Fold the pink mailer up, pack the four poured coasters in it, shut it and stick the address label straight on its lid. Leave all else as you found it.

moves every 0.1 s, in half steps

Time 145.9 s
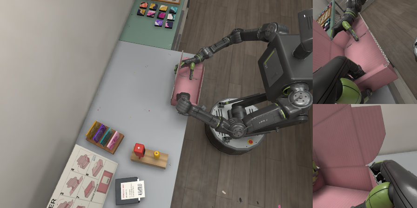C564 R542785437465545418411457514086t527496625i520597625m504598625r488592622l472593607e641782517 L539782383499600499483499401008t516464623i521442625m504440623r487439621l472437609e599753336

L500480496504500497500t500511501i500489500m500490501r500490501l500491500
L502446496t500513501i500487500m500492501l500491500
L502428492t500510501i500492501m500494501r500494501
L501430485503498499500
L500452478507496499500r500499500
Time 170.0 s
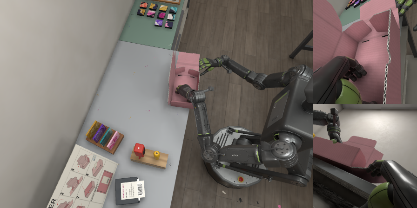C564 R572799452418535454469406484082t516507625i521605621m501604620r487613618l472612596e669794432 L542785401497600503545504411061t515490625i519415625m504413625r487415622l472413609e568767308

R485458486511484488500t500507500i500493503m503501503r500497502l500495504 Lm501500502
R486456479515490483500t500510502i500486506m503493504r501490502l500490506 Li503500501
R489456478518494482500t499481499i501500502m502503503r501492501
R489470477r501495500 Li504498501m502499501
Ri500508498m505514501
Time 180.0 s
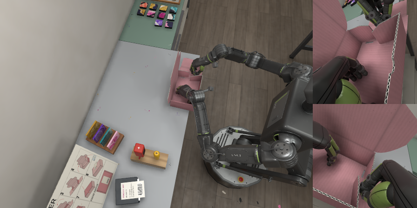C564 R559779433494597475403500525000t511545622i523547625m503555625r488551621l472553609e651769453 L543787400500600501544501410061t514493624i522418625m504416625r487415622l472413609e568767309

R502492452
R505496469i501499500r500496500l500496500
Ri501502501r499500500l501500500
R497502523498500499500r500501500l500501500
R491504563496500500500l500502500
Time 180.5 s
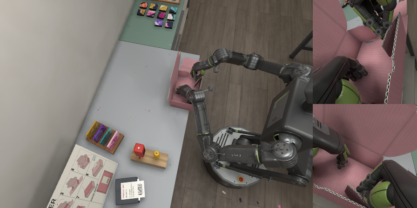C564 R559777425494597477403500525000t512546622i524548625m503555625r487549621l473551609e649769452 L543787400500600501544501410061t514492624i522418625m504416625r487415622l472413609e568767309

R507500591493496505500t501488503i501511503m500509502r499512503l497510502
R535496599492490507500t500460504i502537504m498539501r498542502l493534500
R569496589498476513500t500432493i502562496m500559493r498563493l497556488
R595498573506460519500t499438488i500561487m501553488r500557487l502554479
R606506556511454523500t499460486i499539486r502533488
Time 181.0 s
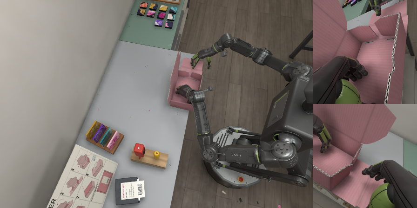C564 R571778450490596472401491507096t512485621i526606624m503609622r485610618l468606601e668768461 L543787400500600501544501410061t514493624i522418625m504416625r487415622l472413609e568767309

R603512544511454528500t499484491i496518490m501514493
R588524525509458536500t503495496i497509494m501507496r501506496l501505495
R572540505505464543500i498508494
R557558482500472552500i499506495
R544570466497478559500i499504495l500500501
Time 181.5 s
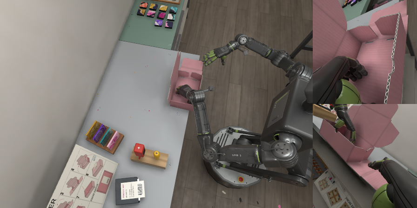C564 R593786455464589471415456472096t514469612i522622616m504624614r487625610l471620589e698774456 L543787400499600501544501410061t514493624i521418625m504416625r487415622l472413609e568767309

R527582464496486561500i500504495
R510592467491496561500i500503496l500501500
R485602468486504558500i500500499
R463606472482512554500
R464576479486512536500
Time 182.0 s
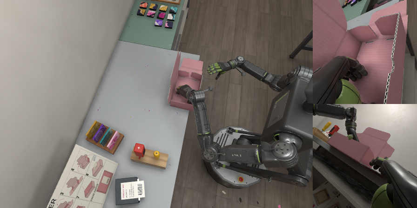C564 R592809447423552464452415478096t515469612i521624612m504624614r487625610l471620590e695798425 L543787400499600501544501410061t514492624i521417625m504416625r487415622l472413609e568767309

R480534487495506513500i500499500
hold
hold
R473500504498506499500
R446502508498514499500t501501500l500501499
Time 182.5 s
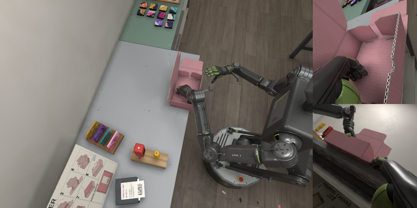C564 R588813446418546466457411482096t515469612i521623612m504624614r487625610l471620590e689800421 L543787400499600501544501410061t514492624i521417625m504416625r487415622l472413609e568767309

R438498511500516500500t501501501
R447490511501514503500t500504503i500497503m500496503r500496503l501498502
R463476506498508508500t500505504i500497502m500498501
R479462503495500513500t500513507i500492504m500496502r500494504l501495505
R484458505495490515500t501524509i500487505m500493502r500495504l500495504
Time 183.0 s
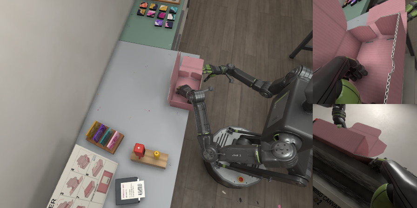C564 R575808448413541473461409488096t515475616i521619615m505620616r487621613l472617592e680801419 L543787400499600501544501410061t514492624i521418625m504416625r487415622l472413609e568767309

R483458507495482513500t501525508i499487505
R482462504499478506500t501521506i499490504m499495502r500497502l500498502
R483464503500474500500t501513502i500493502m499498501r500497502l500498502
R483464503501472498500t500511501i500494502m500498501r500497502l500497503
R483466503502474496500t500512500i500493503m500497502r500496502l500496503e472470551
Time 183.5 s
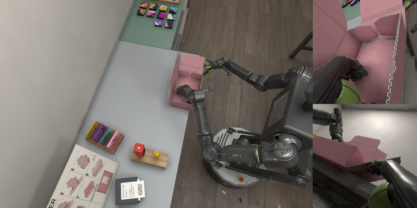C564 R571798449419536454469407482086t516506625i521603621m504609619r487615617l472612597e670795430 L543787400499600501544501410061t514492624i521418625m504416625r487415622l472413609e568767309

R491480500502484496500t500512500i500492504m500495503r500495503l500495503
R496492498t499477498i501505502m500496505r500494503l500495504
Rm500498505
Rm501502504
Ri500506498m500503501
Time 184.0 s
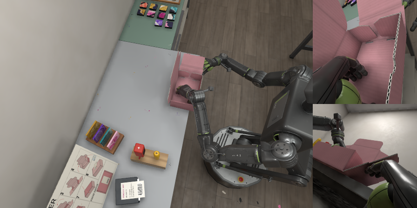C564 R570796449423537448469407479096t515491624i521602625m504605625r487608620l472606601e669793434 L543787400499600501544501410061t514492624i521418625m504416625r487415622l472413609e568767309

Ri500506498m500502499
R498496499501500498500t500504501i500502500m500496499r500496501l500497502
R497482496506500492500t500507502i500497501m500497500r500495501
R496466494510500485500t500518504i500488502m500493500r500492501l500494503
R496462491512502481500t501528504i500484501m500491500r500494500
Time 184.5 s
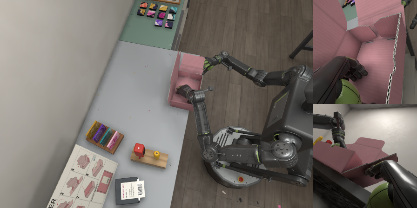C564 R570792449425544450464410476089t515494625i520595627m504602626r487603622l472602604e671792436 L543787400499600501544501410061t514493624i521418625m504416625r487415622l472413609e568767309

R496464487513506480500t501529503i500486500m500491500r500492500l501494503
R497466483514510478500t501527500i500487498m500493500r500494500
R497468479515516476500t501517498i500492498m500495500r500493500l500494503
R500470473515528471500t501512496i500492498m500495499r500494500l500494502
R505470469513540471500t499490498i501498499m500484500r500484500l500484503
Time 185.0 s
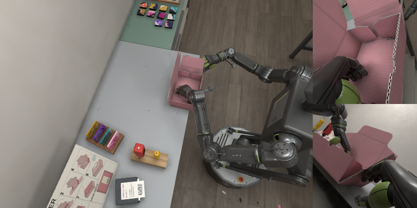C564 R570785444432566467441425472036t517531626i520575626m504589625r488592621l472593608e682790441 L543787400500600501544501410061t514493624i521418625m504416625r487415622l472413609e568767309

R506472467509542473500t498476499i501512500m500496500r500496500l500496501
R505474469505538478500i501517500m500501500e523492507
R503476472504538479500i500516499m500507500e491516478
R501478476503544477500i500510499e462534456
R499480479501550476500i500506499
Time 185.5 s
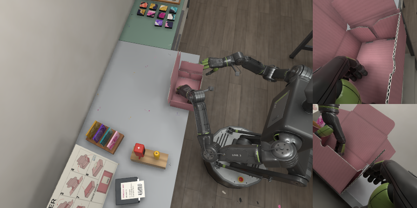C564 R572779438442581496419442495066t514508625i521591625m504586625r488588621l472589609e685791440 L543787400499600501544501410061t514492624i521418625m504416625r487415622l472413609e568767309

R497486479500552482500
R496492478502554492500i501500500
R494496477501556498500i501498500
R491496478500552500500i501497500e446520421
R481492484499538497500i500497500e446500466
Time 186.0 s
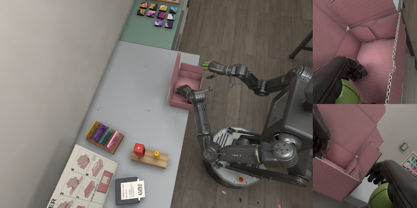C564 R572776433450584520422446532067t514507625i521592625m504587626r488588621l472589609e670800419 L543787400499600501544501410061t514492624i521418625m504416625r487415622l472413609e568767309

R472486493498522495500i500497500e445486503
R466484501497508492500i500497500e447476529
R468482502498494495500e464472544
R478484495503476504500i500498500e504482549
R489486490505460512500e538490549
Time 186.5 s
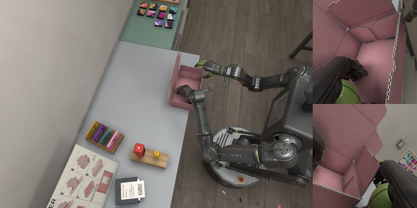C564 R565771432453585523423448537065t514507625i521587625m504587626r488588621l472589609e661794426 L543787400500600501544501410061t514492624i522418625m504416625r487415622l472413609e568767309

R497490485506452514500e553490554
R497492480503448511500i501499501e549478563
R494500477502446501500
R489506477499448488500
R488510480499454475500t501500500
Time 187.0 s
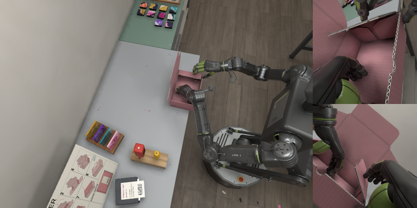C564 R563770426444583500417445498065t514507625i520588626m504587626r488588621l472589609e670787444 L543787400499600501544501410061t514492624i521418625m504416625r487415622l472413609e568767309

R486514484502458465500i502498500
R484520483506464458500
R487520482507470461500
R493514487503484477500
Ri499501500
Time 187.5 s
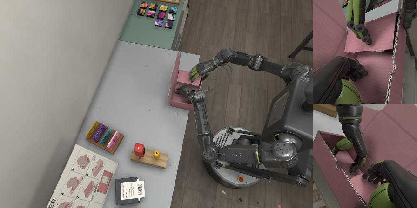C564 R561775422474596492408472471065t515506625i522586626m504587625r488588621l472589609e658774453 L543787400500600501544501410061t514492624i521418625m504416625r487415622l472413609e568767309

hold
Rm501499500
R498504499501498494500
R493518496508498475500
R493528496513496462500
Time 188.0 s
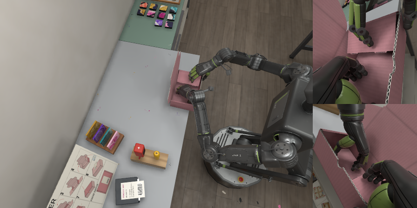C564 R561777422481598494407480469065t515506625i521587626m504587625r488589621l472589609e654772453 L543787400499600501544501410061t514492624i521418625m504416625r487415622l472413609e568767309

R505526507512484468500
R520520519507470481500r500497501
R523516525504460488500l501498501
R517514529502452492500r500495500l500498501
R503512529502446496500
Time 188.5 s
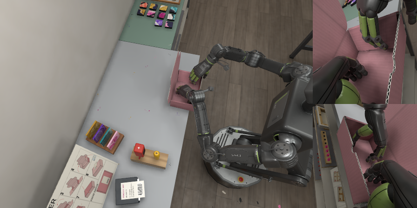C564 R565781426499600500416499446065t515506625i521587626m505587625r488589622l473592608e650766455 L543787400500600501544501410061t514492624i522417625m504416625r487415622l472413609e568767309

R491512527501444498500t500501500r500499500l499498501
R480508521504448497500t500508500i500496500m500498500r500499500
R471504517507456495500
R465500511512462495500m500497500r499499500l500501500
R464498509514466494500t500505500i500496500m499496500
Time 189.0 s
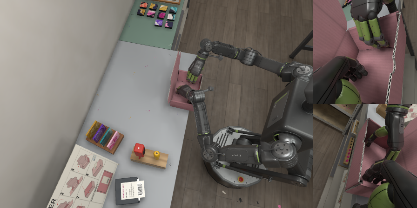C564 R560784432502600506453506412056t515514625i521583626m505586625r488588621l472590609e637757451 L543787400500600501544501410061t514492624i521418625m504416625r487415622l472413609e568767309

R466498505514472494500t500505500i500496500m499495500r500499500
R470500501513478496500i500496500m499495500r500499500
R481502497515488497500t500504499i500495499m500495499r500499500
R489502495515496497500t500504499i500495499m500495499r500499500
R493502492515500497500i500495500m500495500r500499500
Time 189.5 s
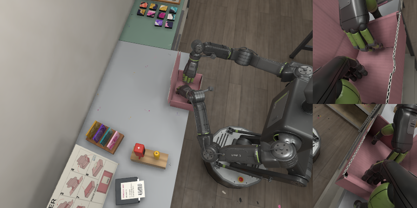C564 R553784432505598519470520407044t516520624i521578625m504580625r488587621l473589609e626749445 L543787400500600501544501410061t514492624i522418625m504416625r487415622l472413609e568767309

R495502493513500497500t500503500m500496500r500499500
R497502496507500499500t500503500i500497500m500496500r500499500
R499502497503502499500t500503500i500497500r500499500
R500502500t500503500i500496500m500496500r500499500
R500502500503500499500r500499500
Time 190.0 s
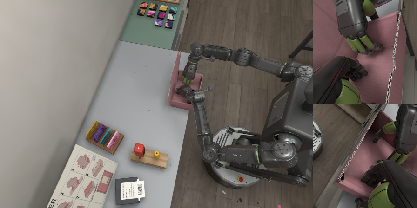C564 R552784431507597525470526408035t516524624i521573625m504575625r488585621l473589609e625748444 L543787400500600501544501410061t514492624i522418625m504416625r487415622l472413609e568767309

Rt500503500i500497500m500497500r500499500
R502500501497500501500t500503500i500497500m500497500r500499500
R502496505485500503500m500497500
R503494511474500507500t500503499i500496499m500496499r500499500
R503492513470500510500t500504499i500495499m500496499
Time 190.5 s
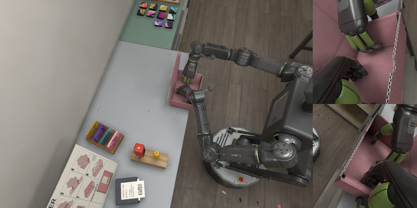C564 R552784432505598519470519407030t516527624i521571625m504572625r488584621l473589609e626749445 L543787400500600501544501410061t514492624i522418625m504416625r487415622l472413609e568767309

R503494511471500508500i500496499
R504494509472500506500m500497500r500499500
R504496509474500507500
R503496508476500508500t500502500i499497500m500497500r500499500
R503496508477500506500t500503499i499496499m500496499r500499500l500501500
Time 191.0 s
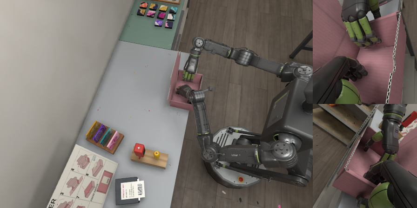C564 R553783433498600493469493405024t516530623i521569625m504571625r488583621l473589609e629752446 L543787400500600501544501410061t514492624i522418625m504416625r487415622l472413609e568767309

R503496508477500506500t500504499i500495499m500496499r500499500
R503496508479502505500t500505499i500494499m500495499r500498500
R502494505482502504500t500505499i500494499
R502494505487500504500t500506499i500493499m500495499r500498500l500499500
R503492504489500503500t500507498i500492498m500494498r500498500
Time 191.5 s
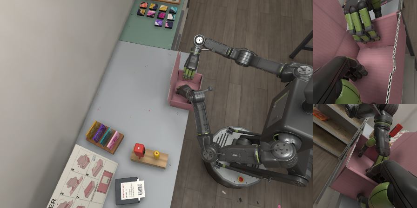C564 R553782434493596474470473409019t516534623i521567625m504569626r488581621l473590609e629753446 L543787400500600501544501410061t514492624i522418625m504416625r487415622l472413609e568767309

R501490503490500502500t501509498i500491498m500493498r500498500
R501490503489500503500t501510497i499491498m500493498r500498500l500498501
R501490503491500504500t502512496i499490497r500498500
R501490503495500502500t502514495i499490497m500493498r500497500
Rt502515495i500489497m501492497l500501500
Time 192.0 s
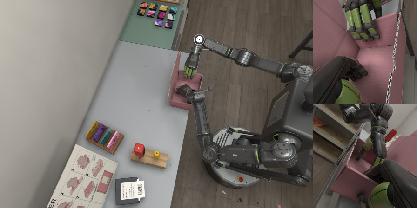C564 R553782434491593465470464411017t516534623i521566625m504568626r488578622l473587610e629753446 L543787400500600501544501410061t514492624i522418625m504416625r487415622l472413609e568767309

Rt502516494r500497500
Rt502517494i499488497m501491497r500497500
Rt502518493i499487496m500491497r500497500
R502488501497500501500t503519493i499486496r500497499
R501486503495500502500t503520492m500490496r500497499
R501484503494500504500t503521491i499485495r500497500
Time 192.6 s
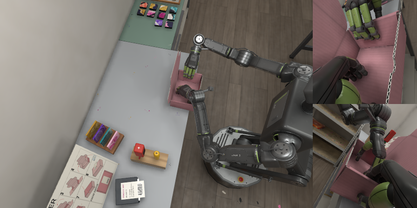C564 R553782434491593463470462412016t515535623i521565626m504567626r488572621l473588610e629753446 L543787400500600501544501410061t514492624i522418625m504416625r487415622l472413609e568767309

R500482500494500504500t503522491i499484495m500489496r500498500
R500482500494500504500t504524490r500498500
R500482500494500504500t504525489i500483494m501489496r500497500
R500482500492500503500t504527488m501488495
Rt505528487i500482493r500497500
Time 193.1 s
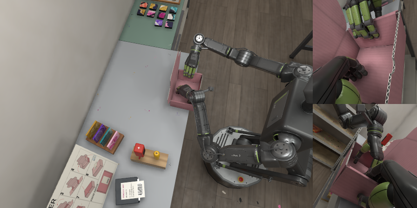C564 R553780434490590458471457414016t515534623i521565626m504566626r488569621l473588610e628752446 L543786401499600503544503410061t514492624i522418625m504416625r487415622l472413609e568767309

R502486501
R502488501497500501500t505530486i499481493m500488495r500497499
Rt505531485r500496499
hold
hold
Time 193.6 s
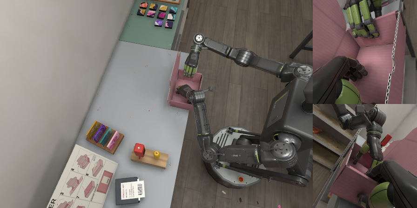C564 R553780434490590458471457414014t515535623i521563625m503564626r488567621l473588610e628752446 L543786401499600503544503410061t514493624i522418625m504416625r487415622l472413609e568767309

hold
Rt505532484i499482493m501489495
hold
hold
hold
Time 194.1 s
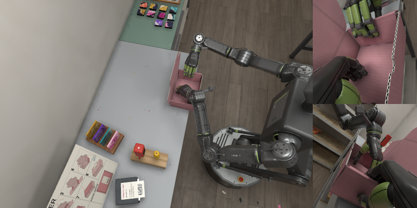C564 R553780434490590458471457415013t515535623i520562625m504564626r488567621l473588610e628752446 L543786401499600503544503410061t514493624i521418625m504416625r487415622l472413609e568767308

hold
hold
hold
hold
R500496496513500497500t506533484m501489496r500498500
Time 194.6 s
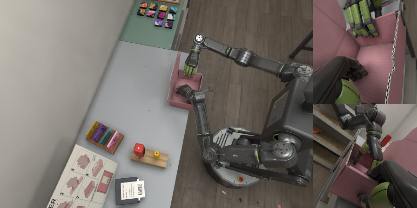C564 R553780434490590459471458414013t515535623i520562625m504563625r488567621l473588610e628752446 L543786401499600503544503410061t514493624i521418625m504416625r487415622l472413609e568767308

R499500493528500494500
R499502493533500492500
R499506493531502491500
R499506493531502491500t506533483i500484494m500491496r500497499
R500510491534500490500
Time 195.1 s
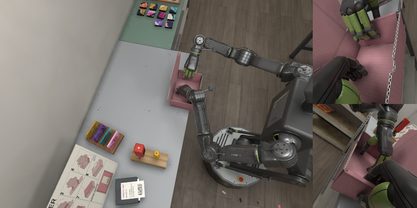C564 R553781434496599487469487406011t516535624i521560624m505562624r488564620l473588610e629752446 L543787401500600501544501410061t514492624i521417625m504416625r487415622l472413609e568767309

R498514490535500489500
R498518490535500489500i499486495m500493498r500499500
R500522491538500488500t505535482r500499500
R499524493535502489500t505535482i500488496m500494499
R501522498512502495500
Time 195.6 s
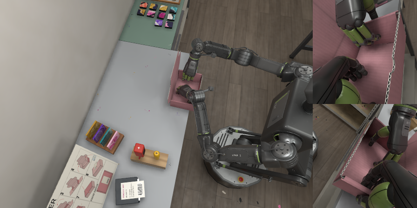C564 R552782432503599517469517406012t516532624i521557623m504561624r488562620l473588610e626749445 L543787400499600501544501410061t514491624i521417625m504415625r487415622l472413609e568767309

R503520504488500501500i500490498r500499500
R503518508477500502500e511510505
R503518508474500502500t506538480i499490497r500499500e512508506
R504516506475500505500t506536481m500494498
R504516505475502505500
